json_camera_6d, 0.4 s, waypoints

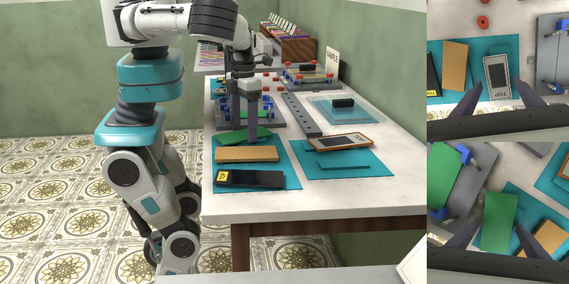R 89 -30 1101, 5 92 39, 38 35 -86, 93. L 65 -247 1528, 5 92 40, 9 39 -92, 80. Base. Camera 437, -5 -92 -40
{"right": {"position": [0.089, -0.030, 1.101], "rotation": [0.923, -0.190, 0.335, 0.382, 0.347, -0.856], "gripper": 0.093}, "left": {"position": [0.065, -0.247, 1.528], "rotation": [0.995, -0.077, 0.063, 0.088, 0.393, -0.915], "gripper": 0.080}, "base": [0.000, 0.000, 0.000]}

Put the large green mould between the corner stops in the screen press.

{"right": {"position": [0.089, -0.031, 1.100], "rotation": [0.923, -0.190, 0.335, 0.382, 0.348, -0.856], "gripper": 0.073}, "left": {"position": [0.065, -0.247, 1.529], "rotation": [0.995, -0.077, 0.063, 0.089, 0.393, -0.915], "gripper": 0.080}, "base": [0.000, 0.000, 0.000]}
